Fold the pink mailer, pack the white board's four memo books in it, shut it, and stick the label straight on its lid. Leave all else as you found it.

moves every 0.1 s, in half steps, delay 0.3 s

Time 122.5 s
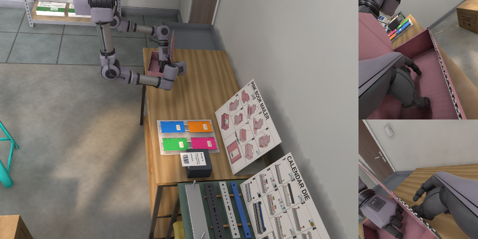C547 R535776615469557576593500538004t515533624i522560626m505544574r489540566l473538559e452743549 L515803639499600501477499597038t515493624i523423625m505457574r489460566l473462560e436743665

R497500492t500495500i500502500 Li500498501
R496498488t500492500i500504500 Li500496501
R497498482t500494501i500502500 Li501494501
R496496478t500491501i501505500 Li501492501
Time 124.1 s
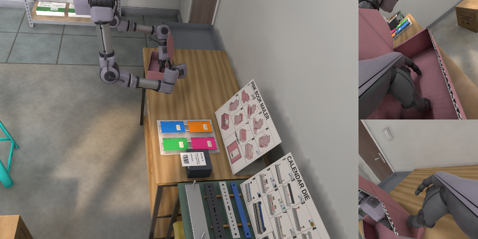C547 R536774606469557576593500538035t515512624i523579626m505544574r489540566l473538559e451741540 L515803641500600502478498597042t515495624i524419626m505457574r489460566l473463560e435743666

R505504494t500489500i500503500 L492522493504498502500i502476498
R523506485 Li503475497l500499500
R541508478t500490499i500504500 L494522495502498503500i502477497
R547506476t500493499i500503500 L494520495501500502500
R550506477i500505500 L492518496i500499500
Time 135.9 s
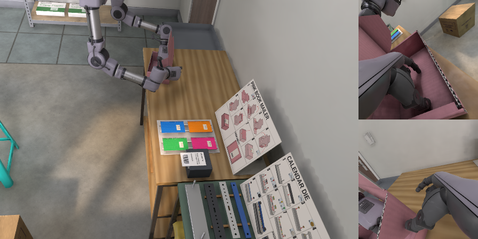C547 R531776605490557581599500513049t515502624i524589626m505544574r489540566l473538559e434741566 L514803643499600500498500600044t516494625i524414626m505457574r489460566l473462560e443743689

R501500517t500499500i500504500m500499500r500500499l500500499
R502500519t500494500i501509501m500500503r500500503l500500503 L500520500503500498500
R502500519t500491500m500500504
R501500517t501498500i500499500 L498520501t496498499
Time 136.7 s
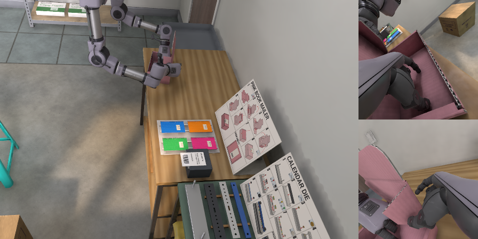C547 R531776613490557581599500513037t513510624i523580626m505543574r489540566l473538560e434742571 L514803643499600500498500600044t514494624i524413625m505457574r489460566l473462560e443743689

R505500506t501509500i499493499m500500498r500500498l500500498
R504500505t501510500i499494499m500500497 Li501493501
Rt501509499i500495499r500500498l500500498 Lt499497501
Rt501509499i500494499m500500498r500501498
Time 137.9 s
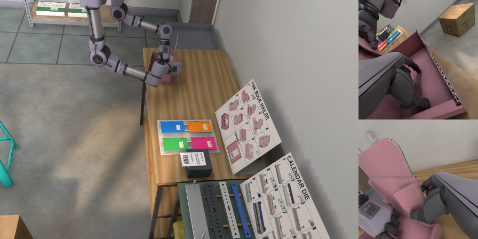C547 R532776615490557581599500513018t515522624i522568625m505543571r489540563l473538557e435743573 L514803643499600499499501600043t514493624i524413626m505457574r489460566l473462560e443743690

R497500500t501509498i500496499m500500499r500500499
R494500499t501517496i499488496m500500497r500500497l500500498 Lt502498500
R493500498t502525493i498482493m500500497
R493500498t503523493i499484494m500500497r500500497l500500497 Li500496500
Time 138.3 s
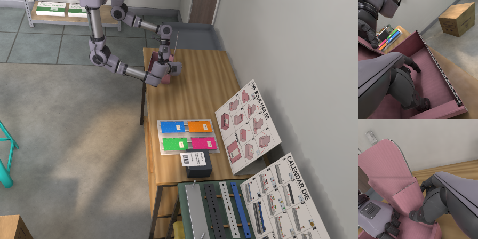C547 R532776615490557581599500513019t515522625i522567626m505544574r489540566l473538559e434743573 L514803643500600500499500600044t515493624i524412625m505457574r489460566l473462560e443743689

R493500498t503522491i499484493m500500497r500500497 L496520498t502498501
R494500495i499485493m500500497r500500497l500500498 Li500497500
R495500496t503523490i498481491m500500497r500500497l500500498
Rt503524490m500500497r500501497l500500498 Li500497500
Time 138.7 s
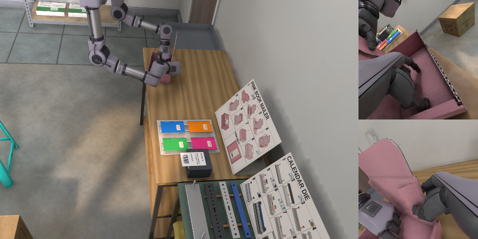C547 R531776615490557581599500513000t515536622i521555621m505544571r489540562l473538557e433743573 L514803643500600500499500600044t515493624i524411625m505457574r489460566l473462560e443743689

Rt503525490i498480490m500500497r500501497l500501498
R498500497t503526489i498479490m500500497l500501498 Li500498500
Lt502498500
Rt504526488m500500497r500501499l500501498
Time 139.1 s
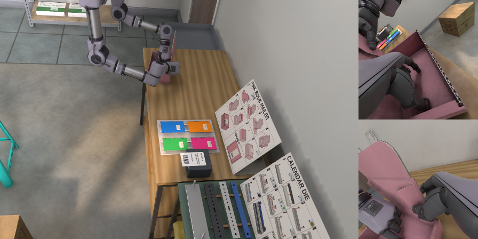C547 R530776615490557581599500512000t515537622i521554622m505545568r488541558l473538554e432743573 L514803643500600500499500600044t515493624i524412625m505457574r489460566l473462560e443743689

R498502497 Lt503497500
Rt504524490i499481490m500500497r500501499l500501499
Rt503522491i499484491r500501499l500501499 Li500498501
Rt503519493i499487493 Li500499501
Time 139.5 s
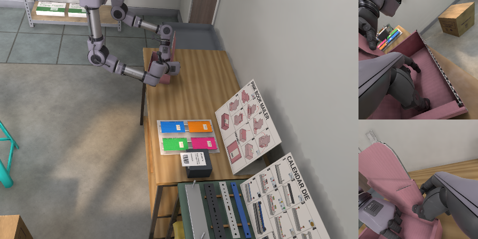C547 R530776615490557581599500512000t515536623i521553623m505545565r488542557l472539552e432743573 L514803643500600500499500600044t515494624i524412625m505457574r489460566l473462560e443743689

Rt501512496i499491496
R499500496t500503499i500498499m500500501
Rt500499500i500500501r500499501l500499501 Li500499500
R500502493t500499500i500501500
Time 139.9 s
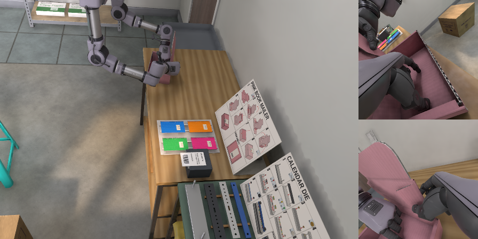C547 R530776615490557581599500512000t515536623i521555623m505545563r488543556l472540551e432743573 L514803643499600499499501600044t515494624i524412626m505457574r489460566l473462560e443743689

R498502491 Lt503496501
R498500494t500500499
R497498492t500499499i500500499
R497498487t500494499i501506500m500499502r500499502l500500502
R497496482t500496500m500499504r500499503l500499503 Li500500501
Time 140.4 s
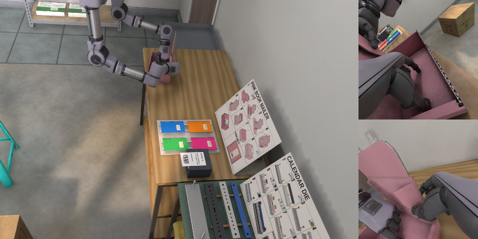C547 R530776614490557581599500513004t515532624i521558624m505545563r488542556l472539551e432743572 L514803643500600500499500600044t515494624i524412626m505457574r489460566l473462560e443743689

R494496479t500494501i501510502m500500506r500499505l500499504
R492494473t501495501m500500506r500499506l500499504
R490492467t501492500i501509501m500500505r500499505l500499504
R491494469t500491500i501509500m500499504r500500504
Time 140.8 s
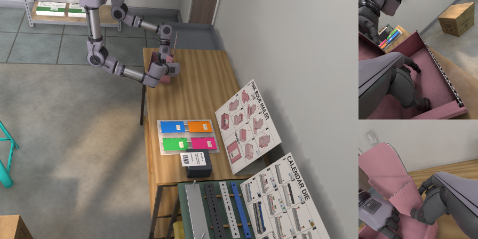C547 R529776611490557581599500513015t514525624i522565624m505544568r488541560l473538555e431742570 L514803643500600500499500600044t515494624i524412626m505457574r489460566l473462560e443743689

Rt500492500i501510500r500500502l500500502 Li500500499
Ri501506500 Lt503496500
R497500500m500500501l500500501
Lt502496500
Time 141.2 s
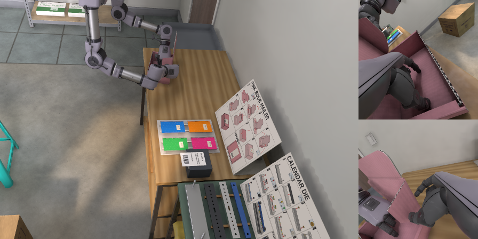C547 R528774605490557581599500513030t515515624i523577625m505543573r489540566l473538559e430741565 L514803643499600500499500600044t515494624i524413626m505457574r489460566l473462560e443743689

R499500498
Lt502496500
R488496481496496501500t500498500i500502500 L494506502504496499500i500501501
R466492448489492499500 L495482504507494500500
R451488432482486496500t500497500i500503500 L497456502506490501500t500501500
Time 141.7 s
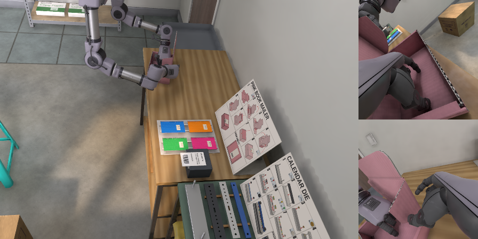C547 R528774605490557581599500513033t515513624i523580625m505543574r489540566l473538560e430741565 L515803643500600500499500600044t516494624i524412625m505457574r489460566l473462560e443743689

R449488443479482496500t500497500 L500436503503488500500t498503500
R459490466478478494500t500497500i500502500 L495426514502488499500t498504500
R461494485475476494500i500502500 L481416522499486498500
R461496505473472491500t500498500i500502500 L470420530496484501500
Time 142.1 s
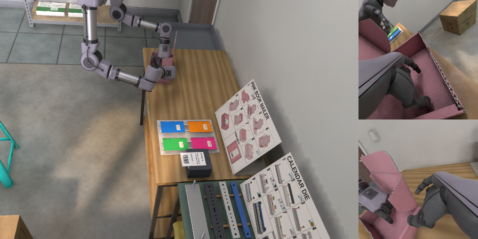C547 R520773594485565574598500520037t515511624i524582625m505543574r489540566l473538560e424738553 L514797643499600503494497600041t517491624i524413626m505457574r489460566l473462560e440743688

R457496526469466489500t500498500i500502500 L468424540493482500500
R454498548465460484500t500498500i500502500 L478444554494478505500i500499500
R449500564463454478500 L495468572495476514500
R448502570462450474500t500498500i500502500 L508484587493476520500t499502500i500498500
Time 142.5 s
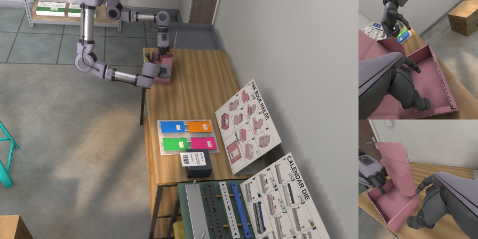C547 R511772592477580556592499539041t515508624i524584625m505543574r489540566l473538560e421736550 L510779648500600501482499598044t515494624i524413626m505457574r489460566l473462560e433744695

R452502572464448470500 L515492599491472527500t500502500i500499500
R462504569471452472500 L523498593487468533500i500499500
R476504564478456474500 L537502575484466535500t500501500
R498514557484460479500 L562502558478464534500i500499500
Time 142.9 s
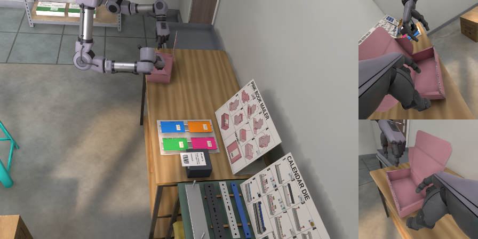C547 R500772604480595523573499568044t515506624i524587625m505543574r489540566l473538560e416740564 L508772664489599495465501594046t515495624i524411626m505457574r489460566l473462560e436741719

R524532552486466485500 L586504547476460534500
R544552547489472489500 L600506539474458532500
R550566540491478492500 L603508532473456531500
R538568526495486496500 L591512516469456526500
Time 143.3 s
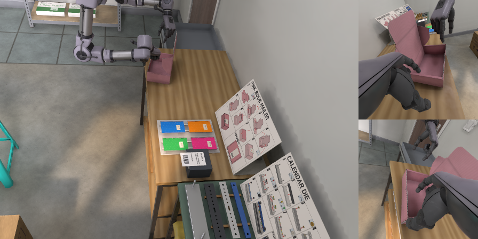C547 R497775617494600503548501588045t515506624i524587625m505543574r489540566l473538560e416743586 L518772679468591476441501581048t515496624i524411626m505457574r489460566l473462560e448735732

R519566515 L580516499469454521500
R506558505 L569520478471452517500
R501558502 L566526457469450516500
R501556502 L553522457477462510500
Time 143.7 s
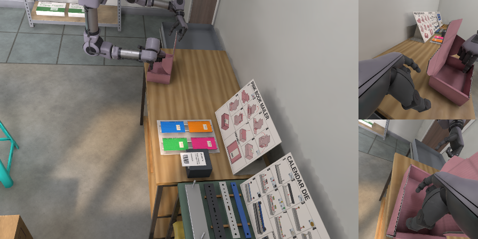C547 R507789624498600496535504594045t515506624i524587625m505543574r489540566l473538560e424743595 L539773684462574444418500557048t515496624i524410626m505457574r489460566l473462560e461734729

R501554502 L523510475490482503500
R502540503
R498522501 L499502498
R498520497i500503501
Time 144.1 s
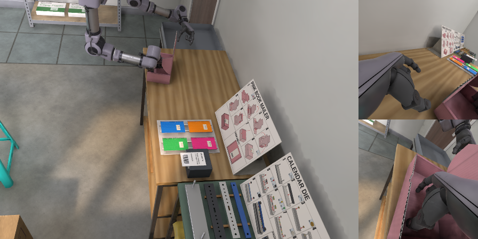C547 R507800625498600496535504594045t515506624i524587625m505543574r489540566l473538560e424743594 L551776677475558423405499531048t515496624i524410626m505457574r489460566l473462560e464735722

R498520497493502500500i500504501
Ri500505501
hold
Ri500507501
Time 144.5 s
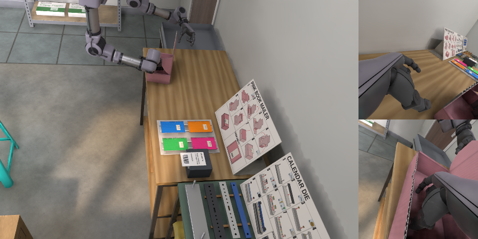C547 R508803626499600500535501594043t515505624i524584625m505543574r489540566l473538560e425743593 L552776676476557421404500529048t515496624i524410626m505457574r489460566l473462560e463736721

hold
Ri501508501 L501498502
R498520497i501508501 L501496502
Ri501509501
Ri501509501
hold
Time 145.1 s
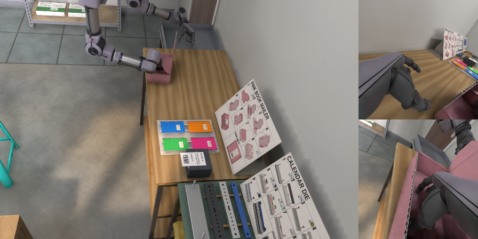C547 R507803626499600500535501594044t515505624i524584625m505543574r489540566l473538560e425743593 L552776676476557422404500529048t515496624i524410626m505457574r489460566l473462560e463736721

Ri501510500 L499500498
L495500474
Ri501511499 L490500450500502500500
L484500449
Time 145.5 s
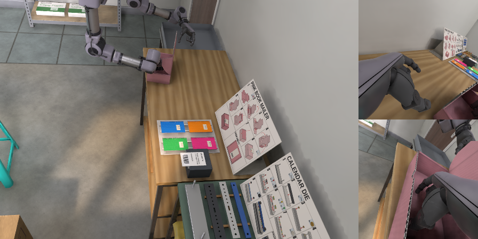C547 R507803625499600500535500594044t515505624i524585626m505543574r489540566l473538560e425743593 L552776676476557422404500529048t515496624i524410626m505457574r489460566l473462560e463736721

Ri501511499 L482498463500502500500
Ri501511499 L477498480
L471498492
L466500498
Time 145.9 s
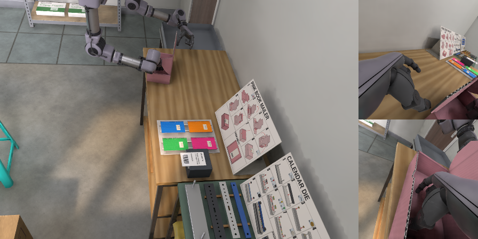C547 R507803625499600500535500594044t515505624i524586626m505543574r489540566l473538560e425743593 L549776665475557422405500530048t515496624i524410626m505457574r489460566l473462560e460738716

Ri501511499 L465500497t500502500
Ri501512499 L464500490
L468500481t502505500i500501500
L475500474
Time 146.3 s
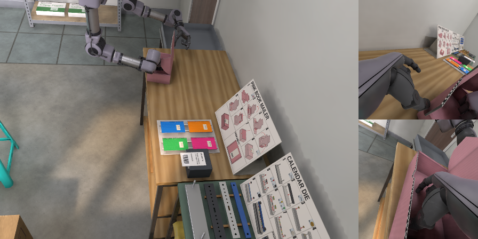C547 R507803625499600500535500594044t515505624i524586626m505543574r489540566l473538560e425743593 L542776664476558422405500530044t514493624i524410626m505457574r489460566l473462560e453740716

L480500470t502503500
Ri501513499 L486500475t502500500
L491500479t502493500i500507500m500500499r500500499l500500499
L497500482t503482499i499517499m500500497r500500497l500500497
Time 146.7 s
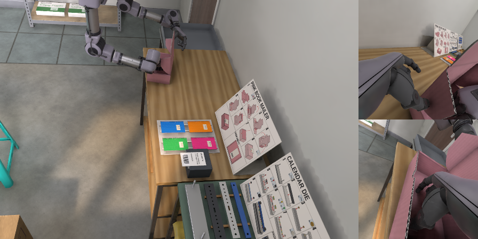C547 R507803625500600500535500594045t515505624i524586625m505543574r489540566l473538560e425743593 L537776658475558422405500530045t513494624i524411626m505457574r489460566l473462560e448741714

L498500484t503478498i499520498
Ri501513500 L498500484t502472495i498524495m500500497r500500497l500500498
L497500487t500505501i501494501m500500503r500500503l500500502
L499500488t500514502m500500503
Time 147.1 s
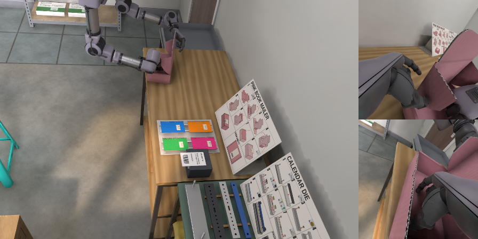C547 R508803625499600499535501594045t515505624i524587625m505543574r489540566l473538560e425743593 L535776655475557422405500530030t515485624i523424625m505457572r489460564l473462558e447742712

Ri500506499 L499502488t501513502i501490502r500500503
Ri500503499 L500502490t501506500i500498500
Ri500502499 L501500492t501499500i500502500
Rt500504500i500500501 L501500494t501493500i500503500
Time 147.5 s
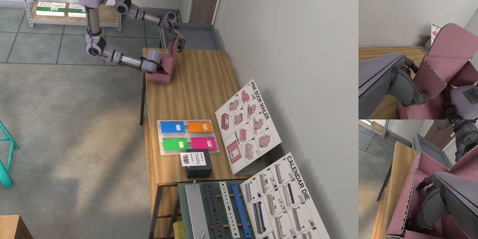C547 R508803625500600499536501593049t515505624i525594626m505543574r489540566l473538560e425743593 L535776651475557422405500530030t514485625i523423626m505457574r489460566l473462559e446742709

Rt501517500i499484501m500500498r500500498l500500498 L499500496t501487499i499508499m500500499r500500498l500500499
Rt502527497i498473499m500500497r500500497 L499500496t501488499m500500498l500500498
Rt501523497i498472498m500500497r500500497l500500497 Lt501490499i500505499m500500498r500500497
Rt500508499i498478498m500500497r500500497 Lt501491499i500503499m500500498r500499498l500500498
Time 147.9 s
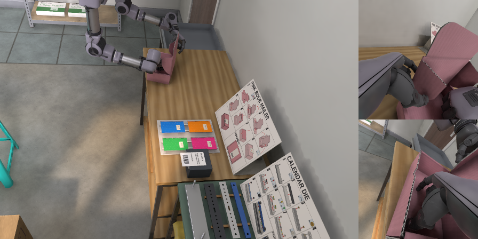C547 R509803625500600499536500593046t515508624i525592626m505543574r489540566l473538559e425743593 L536776650475557422405500530029t514485625i523426626m505457573r489460566l473462559e447742708

Rt499477502i501508500m500500503r500500503l500500502 L496502495t501493499i500503499
Ri502518501 Lt501494499i500503500r500500499
Rt499477501i502523501 Lt501494499i500504500m500500499r500500499
Rt499484500i502524501 L499500498t501493499i500505499r500500499l500500499
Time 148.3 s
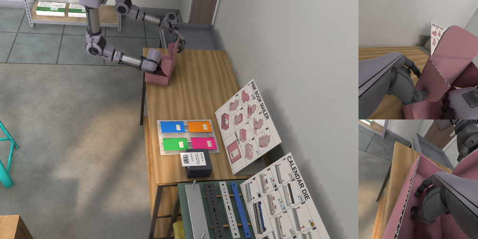C547 R508803626500600499536501593016t516526623i523570624m505543571r489540563l473538557e425743594 L536776650475557422405500530014t515474624i522433624m505457570r489459563l473462556e447743707

Rt500496500i503525500 Lt501492499i500506499m500500498r500500499l500499499
Rt500502500i502527500 Lt501491498i500507498r500499498l500499498
Ri503529499 L497500502m500500497r500499497
Ri503530498 L495500504t501492498i499507498m500500497l500499498
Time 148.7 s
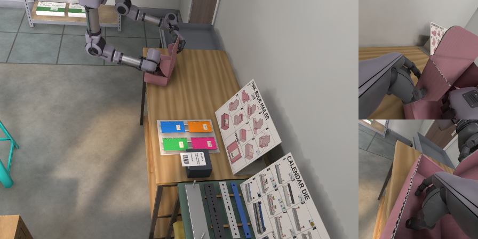C547 R508803625499600498536502593043t515502624i523575624m505543574r489540566l473538559e425743593 L536776649475557422405500530008t515470623i522438624m505457569r489459562l473462555e447743707

Ri503531498 L494500505t501492498i499508498r500499497l500499498
Ri503529497 L492502506t501491498i499510497m500499498
L491502504t502491498i499512496r500500499
Ri501510497 L490502503t502492498i499515495
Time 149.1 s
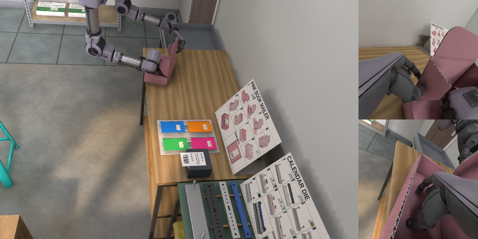C547 R508803625500600499536501593045t515505624i524588625m505543574r489540566l473538559e425743593 L535776649475557422405500530002t515465622i522439624m505457566r488458558l472460553e446743707

Ri499487503 L491502502t502490497i499514495m500500501r500500501
Rt501504501i498482504 L493502500t502489497i498516494r500500501
Ri498477504 Lt502488496i498517493l500501501
Rt502506501i498475503 L494502499t502488496i498519492
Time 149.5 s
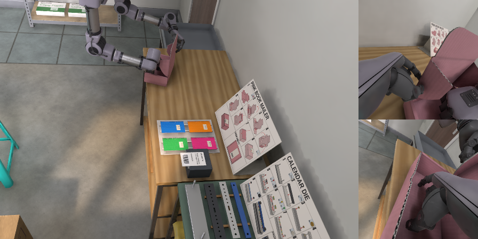C547 R508804626500600496536504593058t514503624i526608622m505543574r489540566l473538559e425743595 L534776650476557422405500530000t515462622i522441624m505456565r488458557l472460552e445743708

Rt502508501i497473503 Lt503487495i498521491
Rt502509501i497472502 Lt503486495i498522490
Rt502510500i497471501 Lt503485494i498523489l500499499
Ri497471500 L492502499t503484494i498523489m500500499r500500499
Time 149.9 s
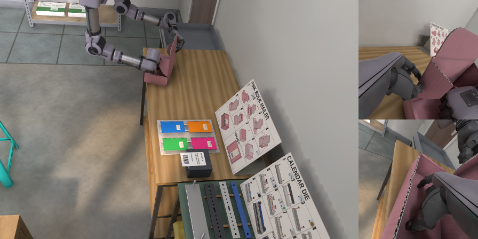C547 R508804626501600498536502593057t514501624i526601623m505543574r489540566l473538559e424743594 L534776650476557422405500530000t514460622i522441624m505456566r488458558l473461553e445743708

Rt502508500i498473499 Lt504484493i498524488
Ri498475499 L494502499t503487495i498519492
Rt500501500i499489499 Lt501500500i500498501m500500501r500500501
Rt500501500i500499501 L501500504t501509502i501487504m500501505r500501505l500501504
